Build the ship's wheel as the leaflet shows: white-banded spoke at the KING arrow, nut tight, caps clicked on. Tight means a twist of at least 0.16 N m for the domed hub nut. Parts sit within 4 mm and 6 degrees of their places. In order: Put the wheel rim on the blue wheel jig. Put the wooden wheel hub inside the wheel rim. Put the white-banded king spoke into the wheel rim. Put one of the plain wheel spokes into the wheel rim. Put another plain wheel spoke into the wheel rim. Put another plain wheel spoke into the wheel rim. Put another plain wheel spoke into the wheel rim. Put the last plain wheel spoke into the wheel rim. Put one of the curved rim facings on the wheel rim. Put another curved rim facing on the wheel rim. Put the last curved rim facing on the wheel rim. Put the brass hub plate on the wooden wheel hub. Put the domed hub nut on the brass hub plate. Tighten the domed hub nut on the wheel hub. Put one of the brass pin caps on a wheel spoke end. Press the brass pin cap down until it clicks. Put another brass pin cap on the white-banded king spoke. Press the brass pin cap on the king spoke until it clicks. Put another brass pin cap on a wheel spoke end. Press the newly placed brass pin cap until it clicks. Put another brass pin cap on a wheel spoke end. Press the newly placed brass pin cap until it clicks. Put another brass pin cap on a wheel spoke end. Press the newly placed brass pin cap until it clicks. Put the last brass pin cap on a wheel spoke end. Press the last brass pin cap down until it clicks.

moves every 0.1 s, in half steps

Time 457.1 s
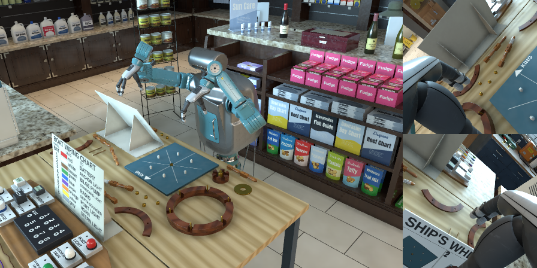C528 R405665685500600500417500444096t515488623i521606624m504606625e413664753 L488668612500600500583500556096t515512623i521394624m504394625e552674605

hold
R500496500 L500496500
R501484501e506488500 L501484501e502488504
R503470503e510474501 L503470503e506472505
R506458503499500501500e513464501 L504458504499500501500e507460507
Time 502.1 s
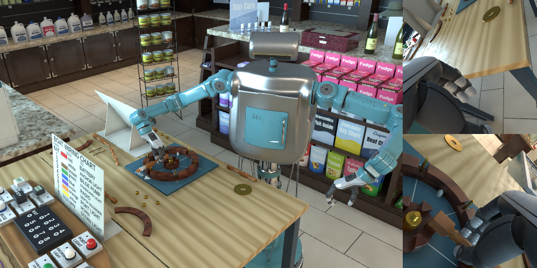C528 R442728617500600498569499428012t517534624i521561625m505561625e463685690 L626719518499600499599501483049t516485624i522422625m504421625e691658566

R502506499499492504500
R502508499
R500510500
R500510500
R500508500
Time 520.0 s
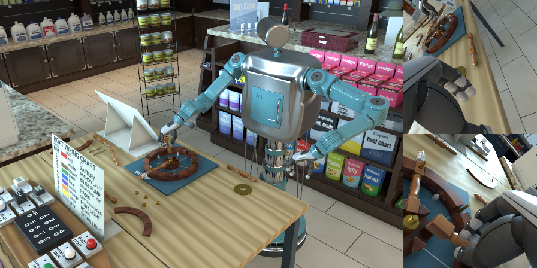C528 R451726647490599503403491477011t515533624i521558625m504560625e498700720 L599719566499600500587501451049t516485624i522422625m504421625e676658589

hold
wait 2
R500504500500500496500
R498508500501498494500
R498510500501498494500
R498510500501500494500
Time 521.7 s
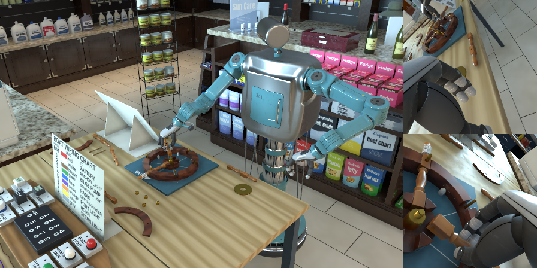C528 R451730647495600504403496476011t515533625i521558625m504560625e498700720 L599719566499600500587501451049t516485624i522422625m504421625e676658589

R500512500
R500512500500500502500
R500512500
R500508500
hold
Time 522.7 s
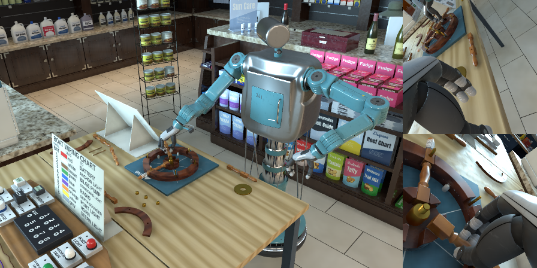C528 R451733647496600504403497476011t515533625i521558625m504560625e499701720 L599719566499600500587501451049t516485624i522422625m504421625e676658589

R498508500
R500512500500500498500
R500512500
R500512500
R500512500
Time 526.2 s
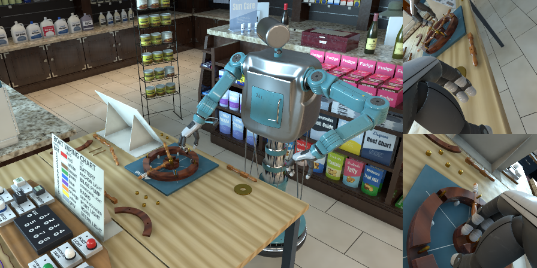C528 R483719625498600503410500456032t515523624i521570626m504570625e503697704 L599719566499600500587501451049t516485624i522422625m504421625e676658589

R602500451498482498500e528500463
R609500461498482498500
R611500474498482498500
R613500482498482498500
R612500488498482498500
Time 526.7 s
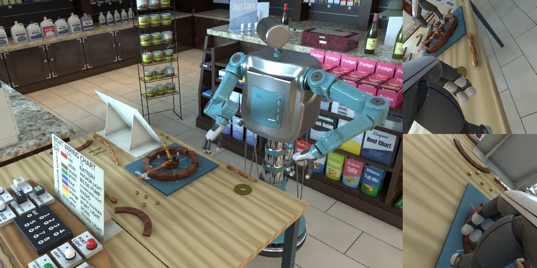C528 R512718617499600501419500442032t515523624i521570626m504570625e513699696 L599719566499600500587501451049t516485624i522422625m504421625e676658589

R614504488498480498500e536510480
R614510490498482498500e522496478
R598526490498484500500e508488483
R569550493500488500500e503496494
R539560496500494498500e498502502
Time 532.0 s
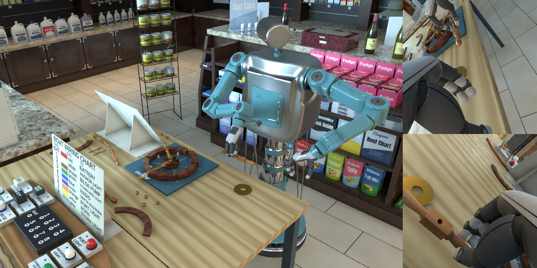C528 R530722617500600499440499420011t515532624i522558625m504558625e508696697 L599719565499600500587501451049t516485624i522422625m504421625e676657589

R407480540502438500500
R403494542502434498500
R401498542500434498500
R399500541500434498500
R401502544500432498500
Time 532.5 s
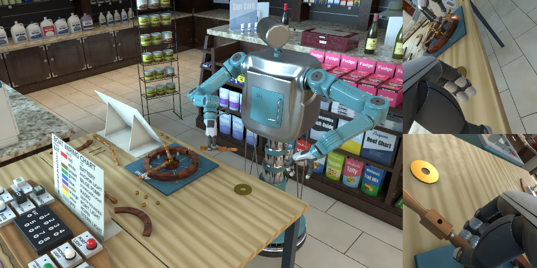C528 R505719628500600501495501400011t515532624i522558625m504558625e488688720 L599719566499600500587501451049t516485624i522422625m504421625e676657589

R401500544500432500500
R399500541500434500500
R401502542500434498500
R405504540500434498500
R416514535498440500500
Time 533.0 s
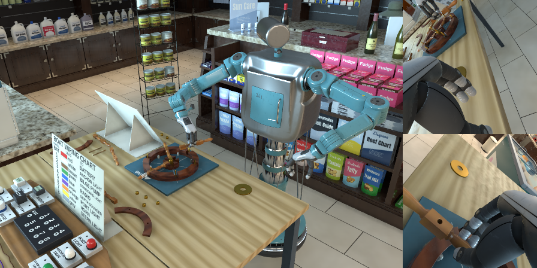C528 R479719639500600500552500415011t515532624i522558625m504558625e482679725 L599719566499600500587501451049t516485624i522422625m504421625e676657589

R433526529498450500500
R462532518500470502500
R487530507
R500520502
hold
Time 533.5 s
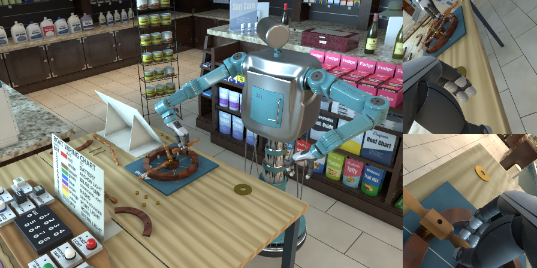C528 R470726643500600500571500430011t515532624i522558625m504558625e483678720 L599719566499600500587501451049t516485624i522422625m504421625e676657589

R500500498
hold
hold
R500502500500500498500
R500506500
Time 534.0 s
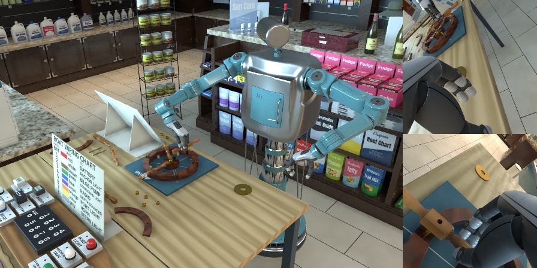C528 R470726643500600500571499429011t515532624i522558625m504558625e483678720 L599719566499600500587501451049t516485624i522422625m504421625e676657589

R500508498498500496500
R500508500
R498508500
R498510500
R500510500
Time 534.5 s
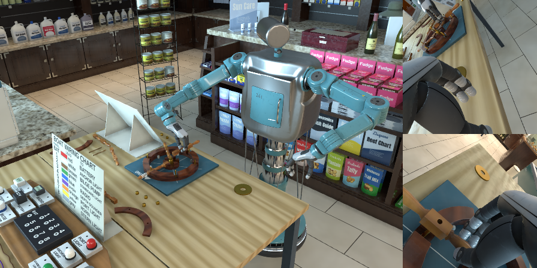C528 R470729643502600499571498430011t515532624i522558625m504558625e484679719 L599719566499600500587501451049t516485624i522422625m504421625e676657589

R500510500
R500506500
Ri499494498m501495498
hold
hold
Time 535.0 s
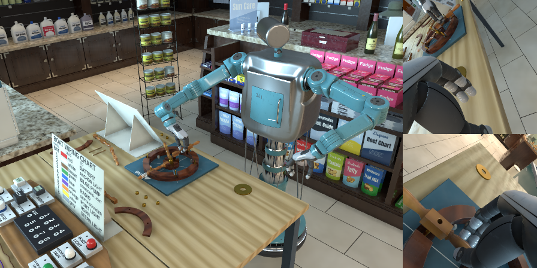C528 R470730643502600499571498429011t515532624i521558625m504558625e484679719 L599719566499600500587501451049t516485624i522422625m504421625e676657589

R500502502
R502504502498498502500
R502508502
R500508500
R500508500
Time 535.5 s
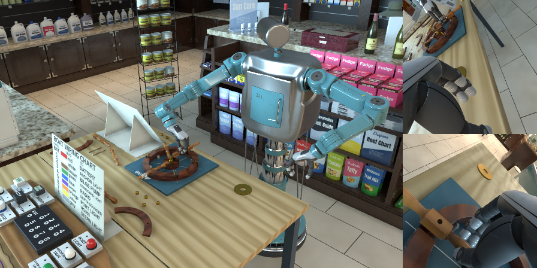C528 R470731643501600498571498430011t515532624i521558625m505558625e484680719 L599719566499600500587501451049t516485624i522422625m504421625e676657589

R500508500
R500510500
R500510500
hold
R500502500
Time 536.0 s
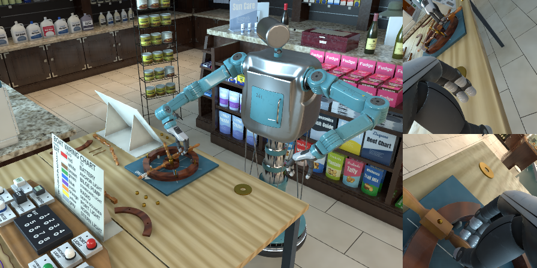C528 R470733643501600498571498430011t515532624i521558625m505558625e485681719 L599719566499600500587501451049t516485624i522422625m504421625e676657589

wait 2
R500502498
R500506498500500498500
R500508498
R500510500
R500510500
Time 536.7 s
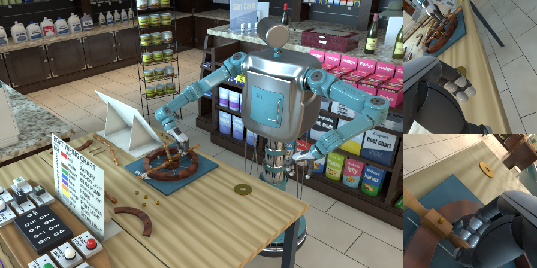C528 R470735643502600498571497430011t515532624i521557625m505557625e485681718 L599719566499600500587501451049t516485624i522422625m504421625e676657589

R500510500
R500510500
R500510500
R500508500
hold
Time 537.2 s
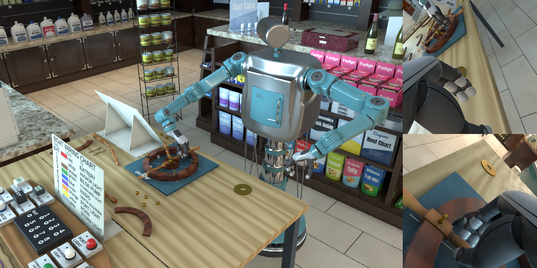C528 R470737643502600498571497430011t515532624i521557625m505557625e486682717 L599719566499600500587501451049t516485624i522422625m504421625e676657589

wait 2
Rt500505499i500497499m500498499
Rt500501500i500499500m500499500
Rt500499500i500501500m500501500
R500500500t500499500i500502500m500502500
Rt500498500i500503500m500503500
Rt500497500i500503500m500503500
Rt500492500i500509500m500510500
Rt500494500
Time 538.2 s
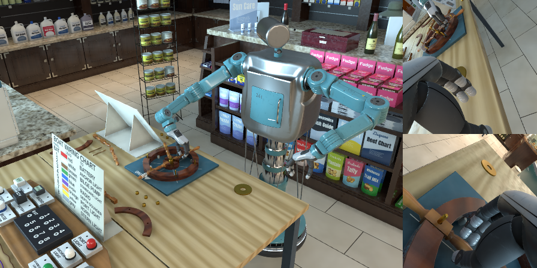C528 R470737643502600498571497430022t515526624i521563625m504563625e486682717 L599719566499600500587501451049t516485624i522422625m504421625e676657589

Rt500498500i500506500
Ri500503500
R500498500
hold
R500488500
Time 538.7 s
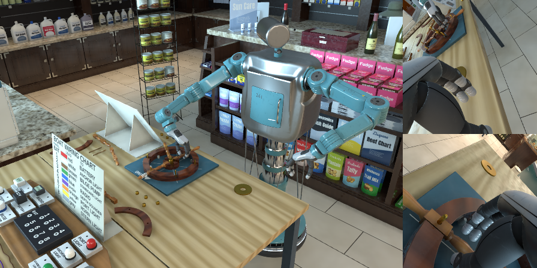C528 R470737643502600498571497430031t515524624i521570625m504570625e486682717 L599719566499600500587501451049t516485624i522422625m504421625e676657589

R500472500
R500454500
R500440500
R500442500e485474510
R500458500
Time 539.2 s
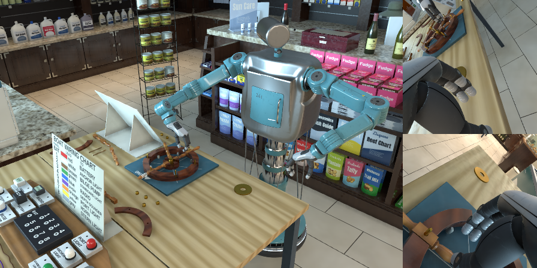C528 R470725643502600498571497430031t515524624i521570625m504570625e483678720 L599719566499600500587501451049t516485624i522422625m504421625e676658589

R498476500
R500490500
hold
hold
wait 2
B501500501
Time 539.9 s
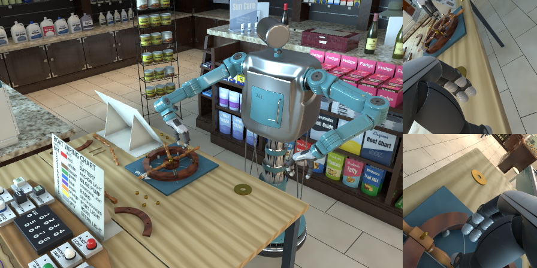C528 R470722643502600498571497430031t515524624i521570625m504570625e483677720 L599719566499600500587501451049t516485624i522422625m504421625e676658589

B504501506
B510501517
B517502530
B524503541
B531504551
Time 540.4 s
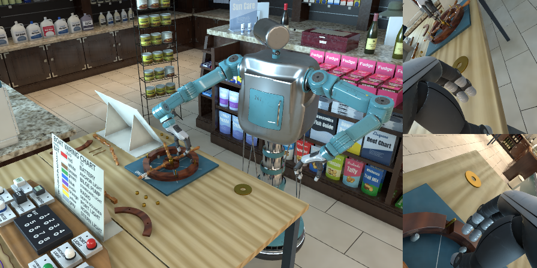C528 R472722623502600498578497438031t515524624i521570625m504570625e477677704 L608719559499600499592501460049t516485624i522422625m504421625e682658590

B536505560
B539506566
B541507571
B543507574
B544507576
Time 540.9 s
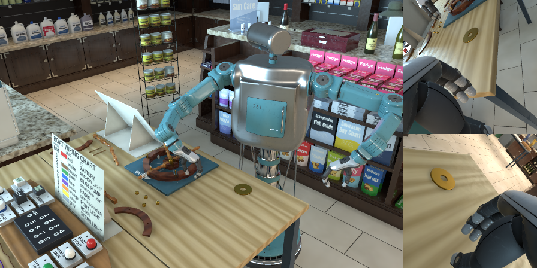C528 R486722571503600499592497461031t515524624i521570625m504570625e470677653 L634719546499600499599501486049t516485624i522422625m504421625e696657596

B543507574
B541507571
B539506566
B535505559
B529504550
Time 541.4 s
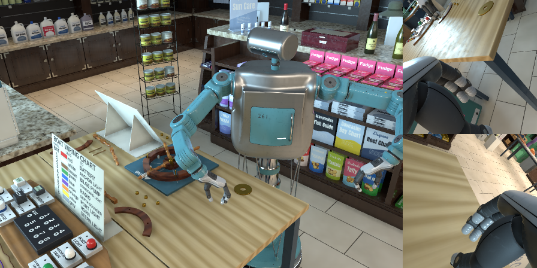C528 R511722527503600500599497486031t515524624i521570625m504570625e475677601 L661719541499600499599501512049t516485624i522422625m504421625e709657605

B523503540
B517502529
B510501517
hold
hold
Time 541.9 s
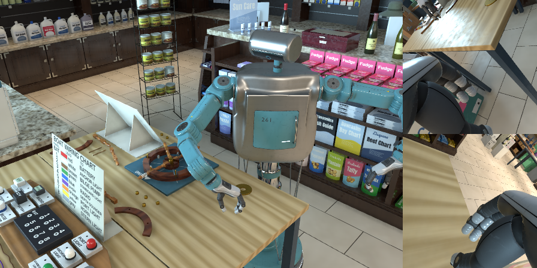C528 R521722516503600500600497493031t515524624i521570625m504570625e481677583 L669719541499600499598501519049t516485624i522422625m504421625e713658609

hold
hold
hold
hold
R497500500500502500500
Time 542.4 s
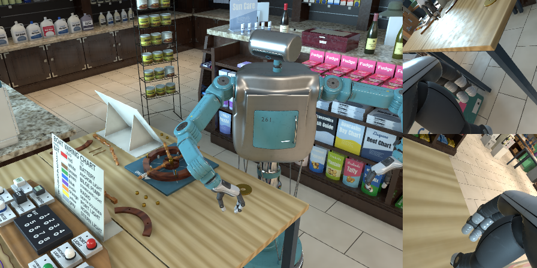C528 R521722516503600500600497493031t515524624i521570625m504570625e481677583 L669719541500600499598501519049t516485624i522422625m504421625e713658609

R489498497500506500500
R479498492500514500500e494508508
R468498489500520500500e493514513
R455498488500526500500e490516515
R440496486501534501500e487516521
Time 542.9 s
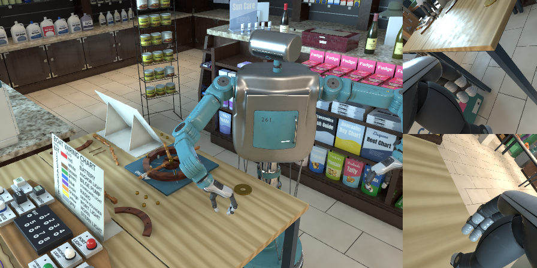C528 R513722514503600500597497476031t515524624i521570625m504570625e479679586 L669719541500600499598501519049t516485624i522422625m504421625e713658609

R427496487501540501500e484518526
R413498489501546501500e482520531
R397498493501554501500e478522535
R381498500501560501500e478522538
R365498509501564501500e476522542
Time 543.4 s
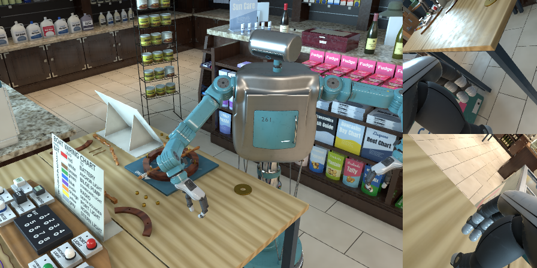C528 R486721512502600500575498434031t515524624i521570625m504570625e474684593 L669719541500600499598501519049t516485624i522422625m504421625e713657609

R352498522504568502500e476520545
R344500533504570502500e476520545
R336498545503574503500e476518547
R333498562503576503500e476516550
R335494576503576503500e476512550
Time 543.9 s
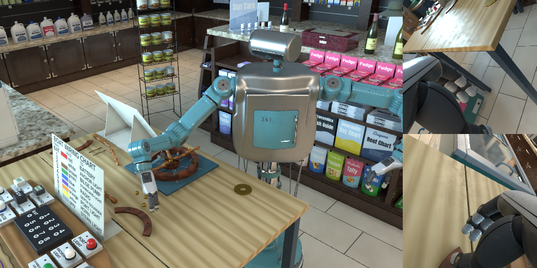C528 R443720524503600502518501402031t515524624i521570625m504570626e468689606 L669719541500600499598501519049t516485624i522422625m504421625e713657609

R341492588503574503500e479510548
R348490595503570503500e480508546
R362488601501566504500e482506545
R377486603501562504500e485504542
R393484599501556504500e488502536
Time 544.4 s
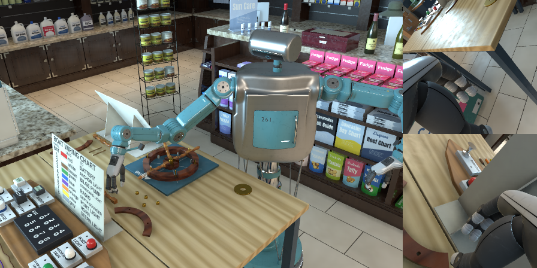C528 R407717550503600501458502409031t515524624i521570625m504570626e463690618 L669719541500600499598501519049t516485624i522422625m504421625e713657609

R408484592501550504500e489500532
R427484580501542504500e491498528
R445486566501532504500e494498522
R461490548500524503500e497500514
R477494531500516503500
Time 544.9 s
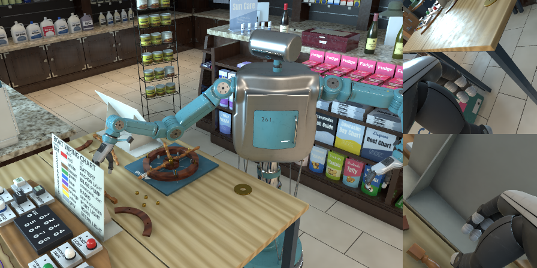C528 R391714568501600500433501426031t515524624i521570625m504570626e461690624 L669719541500600499598501519049t516485624i522422625m504421625e713658609

R490498512
hold
hold
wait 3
R501500501
hold
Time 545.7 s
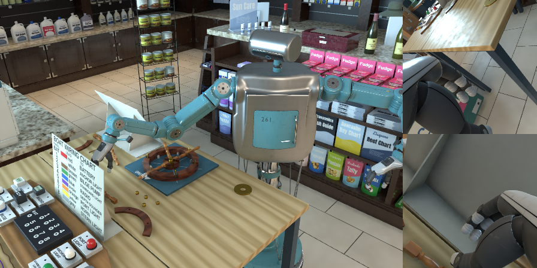C528 R390713569500600500431500428031t515524624i521570625m504570626e461690625 L669719541500600499598501519049t516485624i522422625m504421625e713658609

hold
R500502500
hold
hold
R499516501
R499538501
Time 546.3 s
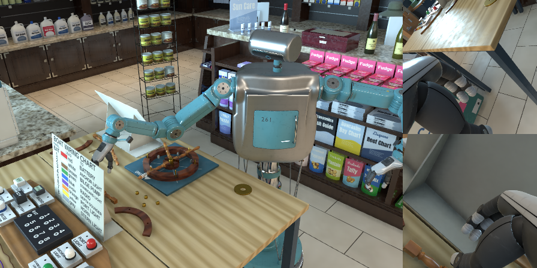C528 R390715569500600500431500428031t515524624i521570625m504570626e461691625 L669719541500600499598501519049t516485624i522422625m504421625e713658609

R500560500
R500574500
R500568500
R499550501
R500526500
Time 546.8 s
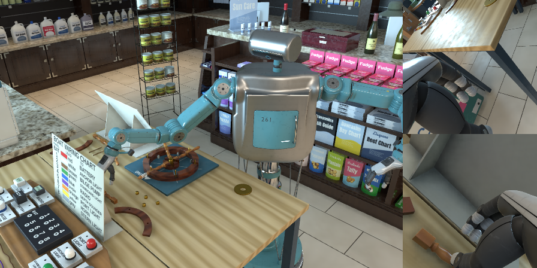C528 R390731570500600500431500428031t515524624i521570625m504570625e464695626 L669719541500600499598501519049t516485624i522422625m504421625e713658609

R500510500
hold
hold
R500516500
R501534501
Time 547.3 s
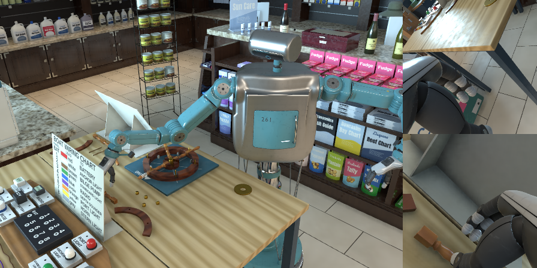C528 R389733570500600500431500428031t515524624i521570625m504570625e464696626 L669719541500600499598501519049t516485624i522422625m504421625e713658609

R503544500
R500542500
R500538500
R500530500
R500516500
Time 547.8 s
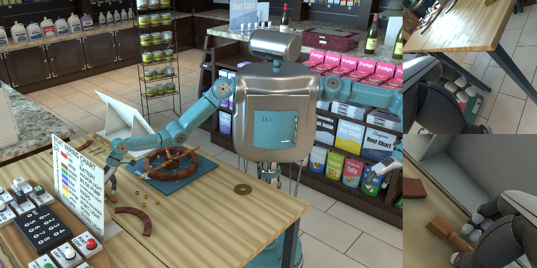C528 R390744570500600500431500428031t515524624i521570625m504570625e466697625 L669719541500600499598501519049t516485624i522422625m504421625e713658609

R500504500
hold
hold
Rt500505500i500496500m500495500
hold
Rt500505500i500496500m500494500
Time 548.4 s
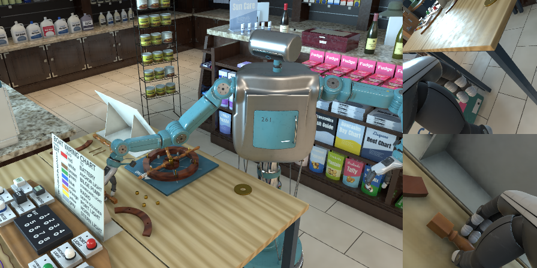C528 R390744570500600500431500428023t515528624i521566625m504565626e466697625 L669719541500600499598501519049t516485624i522422625m504421625e713658609

Rt500504500i500496500m500494500
Rt500504500i500496500m500494500
Ri500496500m500494500
Rt500504500i500496500m500499499
Rt500499500i500496500
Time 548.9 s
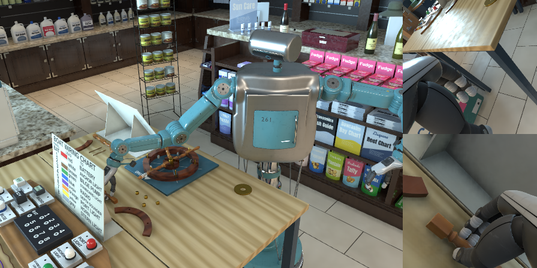C528 R390744570500600500431500428014t516532625i521561625m504560626e466697625 L669719541500600499598501519049t516485624i522422625m504421625e713658609

Ri500496500m500500499
Rt500503499i500499500m500498500
Rt500509498i500498499m500497499
Rt501513497i499496498m500496499
Ri499495498
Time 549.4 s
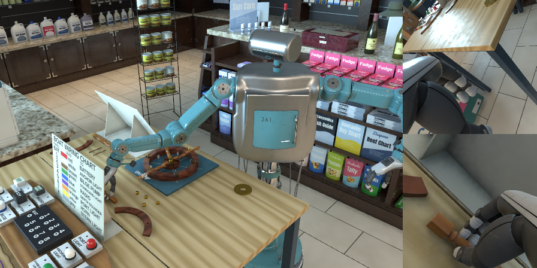C528 R390744570500600500431500428012t516533624i521560625m504560625e466697625 L669719541500600499598501519049t516485624i522422625m504421625e713658609

R500498500i499494498
R500486500i500494498m500495498
R500472500t500510497
R500458500
R500454500
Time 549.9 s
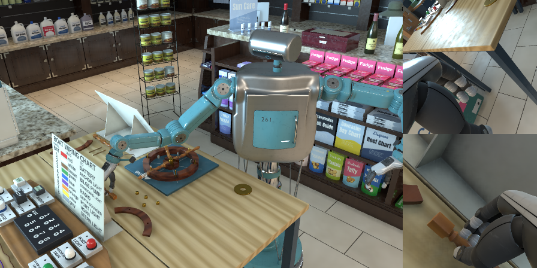C528 R390737570500600500431500428012t516533624i521559625m504560626e465697626 L669719541500600499598501519049t516485624i522422625m504421625e713658609

R500462500
R500474500
hold
R499496499
hold
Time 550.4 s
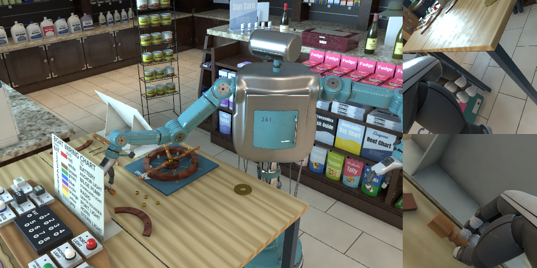C528 R390733570500600500431500428012t516533624i521559625m504560626e464696626 L669719541500600499598501519049t516485624i522422625m504421625e713658609

R500500500
hold
Re497498508
Re485490528
R499498501e475478543
Re472472546
